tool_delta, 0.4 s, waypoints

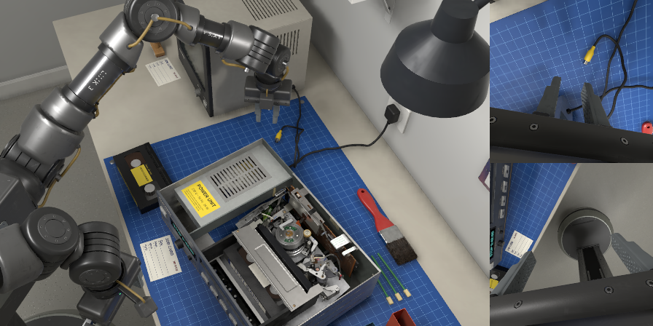R -213 932 388, 0 100 0, -37 0 -93, 110. L 59 1070 967, 0 100 2, 99 0 -13, 31. Camera 1184, 0 79 61, 100 0 0

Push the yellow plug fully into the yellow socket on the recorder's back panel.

R500499500500500500500 L538536549500502518500
